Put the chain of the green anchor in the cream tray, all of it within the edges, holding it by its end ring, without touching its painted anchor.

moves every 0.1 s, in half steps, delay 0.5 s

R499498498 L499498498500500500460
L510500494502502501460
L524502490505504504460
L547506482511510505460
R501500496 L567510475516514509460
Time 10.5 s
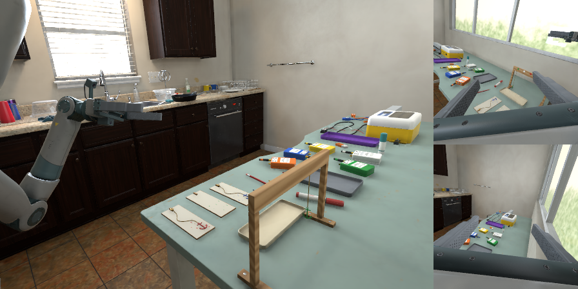C518 R576477332546507588589500453128e490420311 L445529430598507484488465407128e343592406

L590514469520518510470
L606518463523522513500e588470549
L618520458527524516500e603464549
L622522457529524516500e611458548
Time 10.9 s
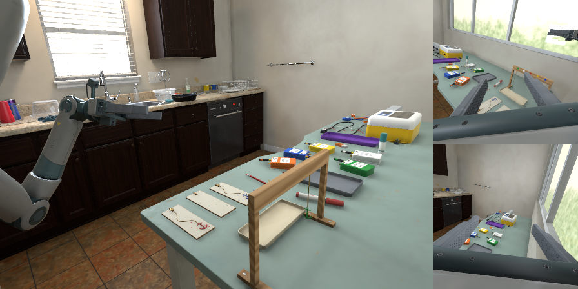C518 R576477332546507588589500453128e490420311 L447529429598508483486466407073e344592407

L623522455529524516500e613454542
L620524457529524516500e615452536
L619524454529526516500e617448528
L619526454531526517500e619446521
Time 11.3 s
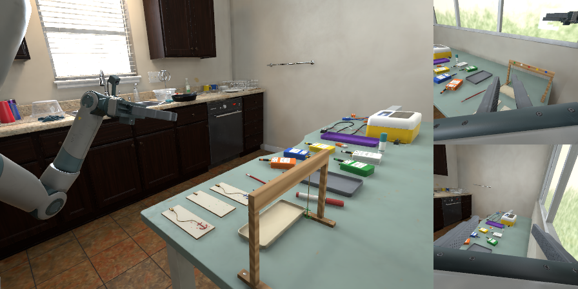C518 R576477332546507588588500453128e490421311 L464532424595518473477476406029e354588414

L619526454531524515500e621444513
L619528454529524514500
L617528454529524516500
L615528453529524516500
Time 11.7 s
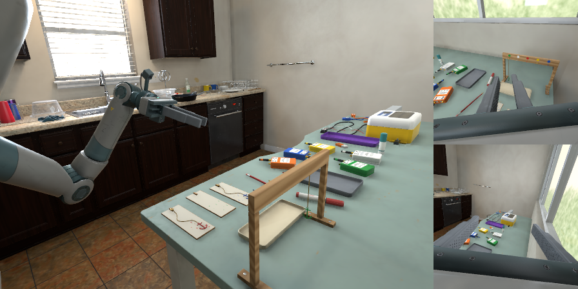C518 R576477332546507588588500453128e490420311 L486537417587532463464490407029e374581422

L613530451529524514500
L612534450529524514500e618432473
L601534449527522514500e612436465
L588532452525520513500
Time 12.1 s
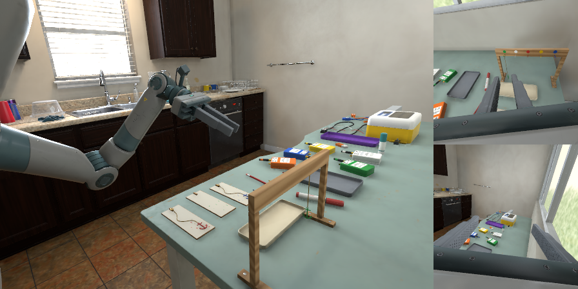C518 R576477332546507588588500453128e490420311 L508542409576548456450502414029e395571425

L570528457518514509500
L554522463511508505500
L537518473506504502500
L524510480
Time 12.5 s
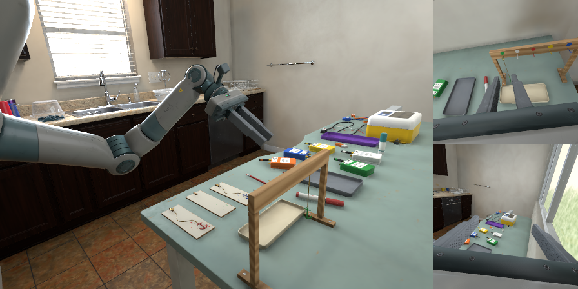C518 R576477332546507588588500453128e490420311 L529548401564562455436510424029e416558424

L514506487
hold
hold
hold
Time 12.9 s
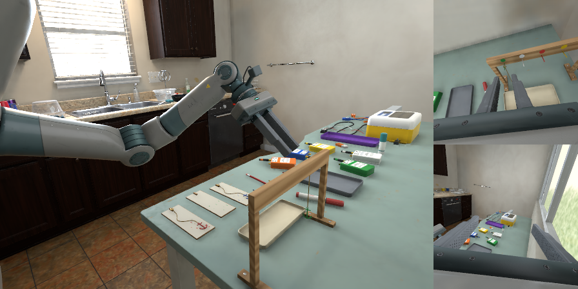C518 R577477332546507588588500453128e490420311 L541553394556571456429513431029e430550418

hold
hold
L496496499
L494494498
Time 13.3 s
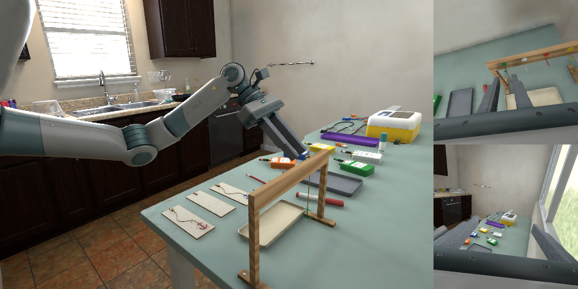C518 R577477332546507588589500453128e490420311 L544555392556571456428514431029e433549416

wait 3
L504504495
L510510488
L514514481
L516514480
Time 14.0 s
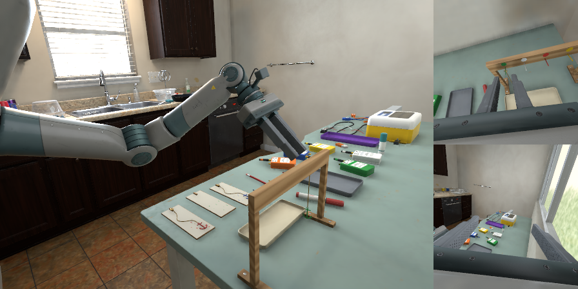C518 R577477332546507588589500453128e490420311 L544554391556571456429514431029e433549416

L516514481
L513512485
L510508488
L507504491
hold
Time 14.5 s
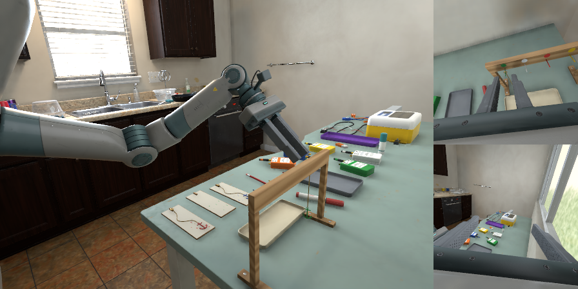C518 R577477332546507588589500453128e490420311 L545556390556571456429514431029e434550415

L499500498
hold
hold
L498496499500500500497
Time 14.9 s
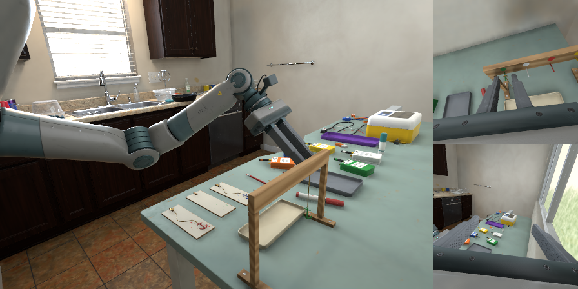C518 R577477332546507588589500453128e490420311 L548559387556571456429514431029e436550412

hold
L498496499500500500497
hold
L496498499500500500497
hold
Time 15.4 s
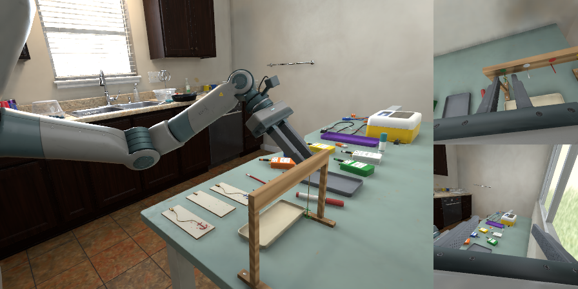C518 R577477332546507588589500453128e490420311 L549559386556571456429514431029e436550412

L496498499500500500497
hold
L498498501500500500497
hold
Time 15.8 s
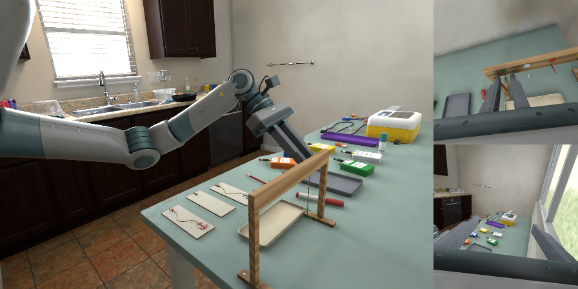C518 R577477332546507588589500453128e490420311 L549559386555571456429514431023e436550412

L498496499501500498497
L496496499
L496498499500500500497
hold
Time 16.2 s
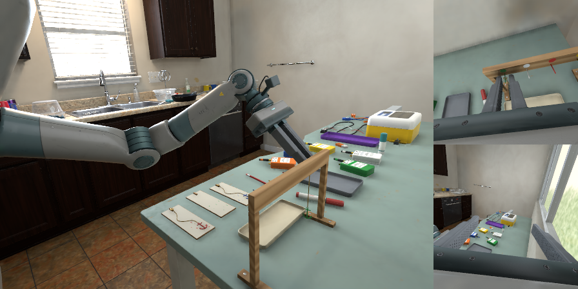C518 R577477332546507588589500453128e490420311 L549559386555571456429514431017e436550412

hold
hold
L498498501
L495496503
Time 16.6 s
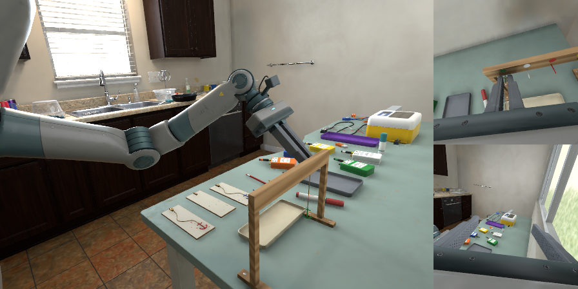C518 R577477332546507588589500453128e490420311 L549559386556571456429514431011e436550412

L492496506
L489494509
L484494512
L481492517e490506506
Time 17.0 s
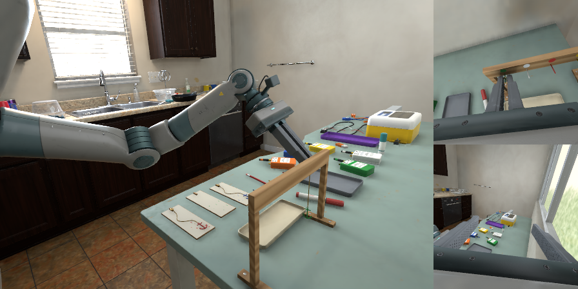C518 R577477332546507588589500453128e490420311 L549559386555571456428514431009e436550412

L477492523500496500500
L476490527499488502500
L474488532497480503500
L474488541495472503500
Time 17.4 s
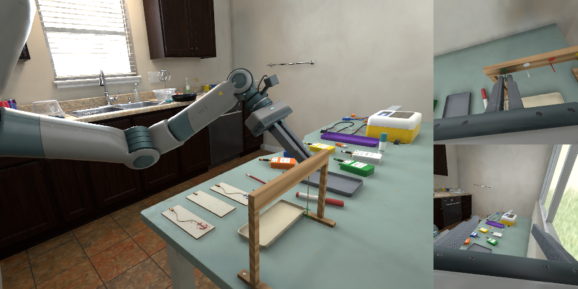C518 R577477332546507588589500453128e490420311 L548559387555571456428514431009e436550413

L477490545495468505500
L480494542495470505500
L486494534497474503500
L489498524497482503500
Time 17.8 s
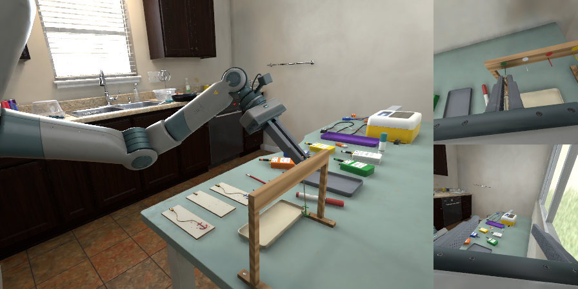C518 R577477332546507588589500454128e490420311 L546558390556571457430514430009e433551414

L494496513498488501500
L496498507
hold
hold
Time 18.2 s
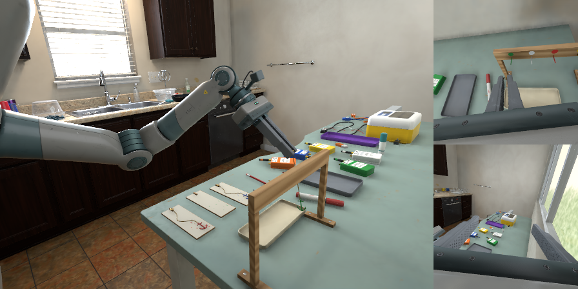C518 R576477332546507588589500454128e490420311 L541556399561571466444509418009e428553418

hold
hold
hold
hold
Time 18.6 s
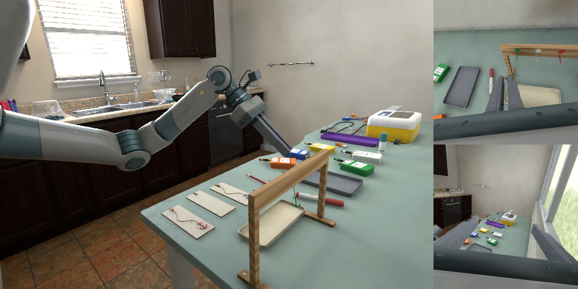C518 R577477332546507588589500453128e490420311 L540556402563572471452507413009e426554419

hold
hold
hold
hold
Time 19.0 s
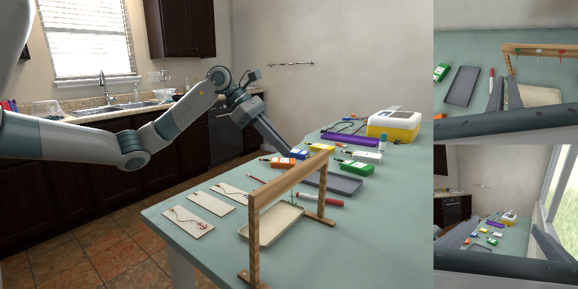C518 R577477332546507588589500453128e490420311 L540556402563572471452507413009e426554419

hold
hold
hold
hold
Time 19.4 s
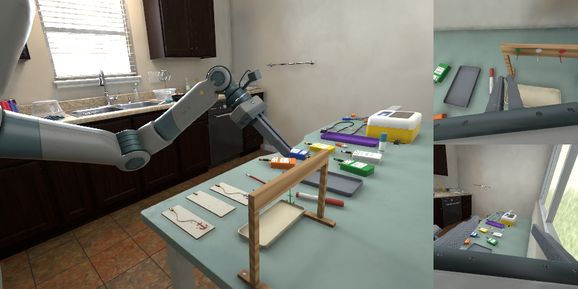C518 R577477332546507588589500453128e490420311 L540556402563572471452507413009e426554419

hold
hold
hold
hold
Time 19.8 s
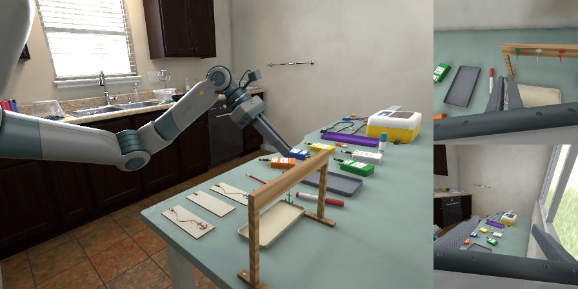C518 R577477332546507588589500453128e490420311 L540556402563572471452507413009e426554419

hold
L493502494500498500500
L490506491500496500500
L484512483500494500500
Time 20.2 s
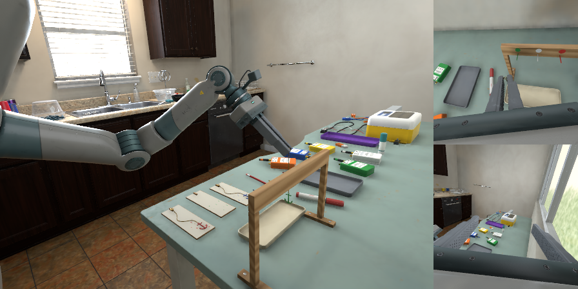C518 R577477332546507588589500453128e490420311 L540556402563572471452507413009e426554419

L481518480499492502500
L475526472498488501500
L469532469497486503500e480546484
L465542463497482503500
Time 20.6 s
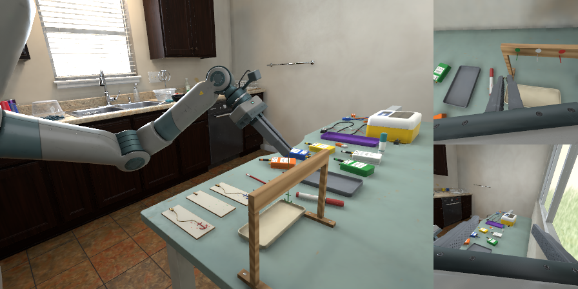C518 R577477332546507588589500453128e490420311 L540556402563572471452507412009e426554419

L463544461497480503500
L459550460497480503500
L459550460497482503500
L459552462497482503500
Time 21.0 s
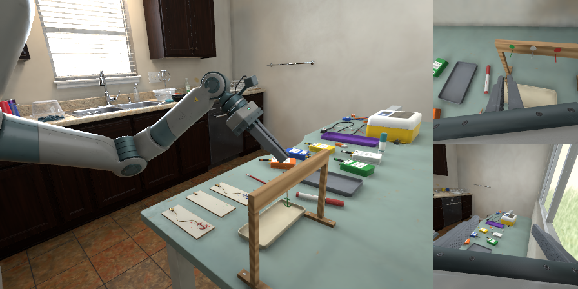C518 R577477332546507588589500454128e490420311 L537559399564572474456507410009e424558418

L459554462497484503500
L460556464497484503500
L462558465497486503500
L465560468498486501500e466554466
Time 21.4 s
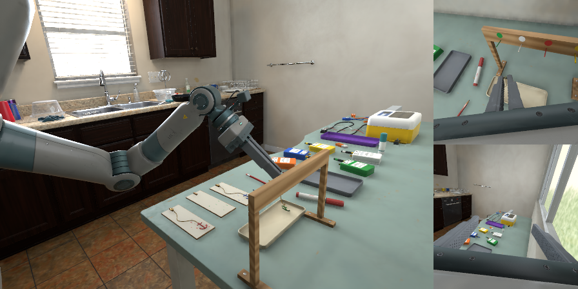C518 R577477332546507588589500454128e490420311 L530569391566573481469504405009e419568415

L469564471498488501500e465552463
L473562476
L478554481499496502500
L483546485
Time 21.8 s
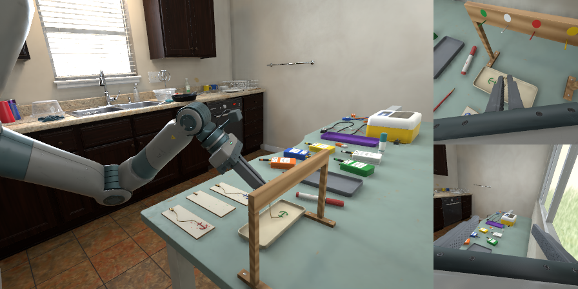C518 R577477332546507588589500454128e490420311 L524578385566574486478502403009e413578410

L487536488
L491526493
L493516496
hold
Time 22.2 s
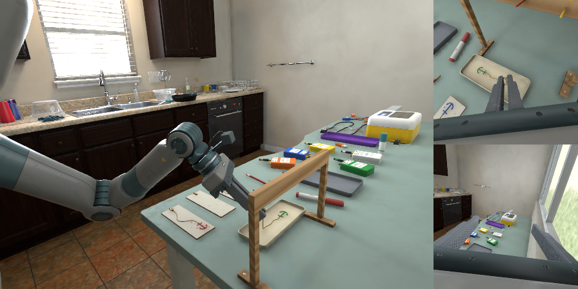C518 R577477332546507588589500454128e490420311 L519589380566574490485500401009e406587404

L496502499
hold
hold
hold
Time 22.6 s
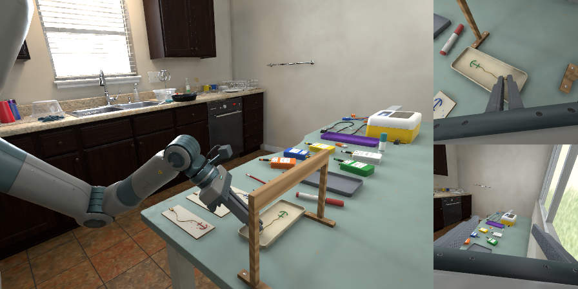C518 R577477332546507588589500453128e490420311 L517597377566575491486500401009e402590402

L498498499500498500519
hold
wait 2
L498496499
L494484500
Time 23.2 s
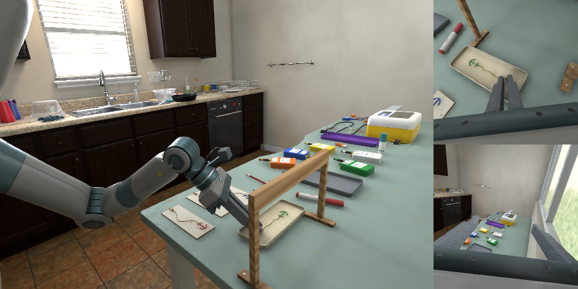C518 R577477332546507588589500453128e490420311 L516598377566575491486500401009e402591402

L489470501
L481450503
L474434505
L462416510
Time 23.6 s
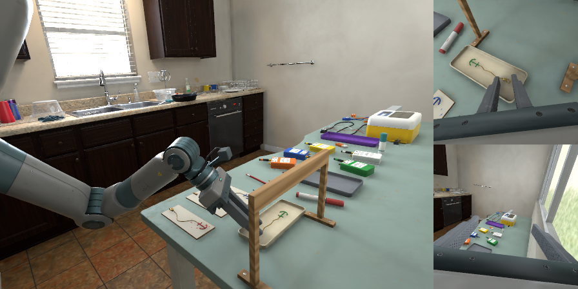C518 R577477332546507588589500453128e490420311 L516598377566575491487500401028e402591401

L453406512
L451408511
L456420510
L464438509500502500500e502466536
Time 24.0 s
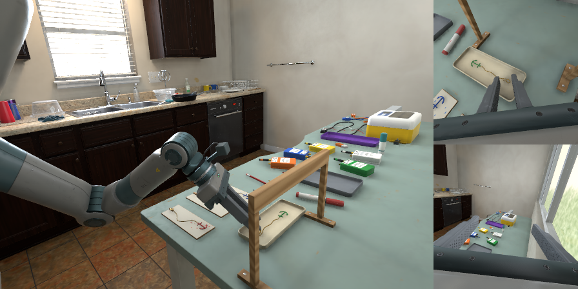C518 R577477332546507588589500453128e490420311 L515593377566575491486500401028e402590403

L473454507e494462542
L482474503e493470533
Le495484519
hold
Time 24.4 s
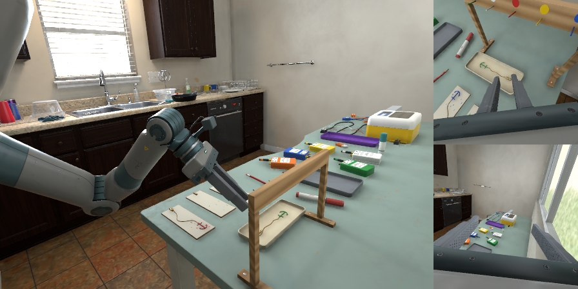C518 R576477332546507588589500454128e490420311 L508578379566574491487500401028e404584409

hold
hold
hold
hold
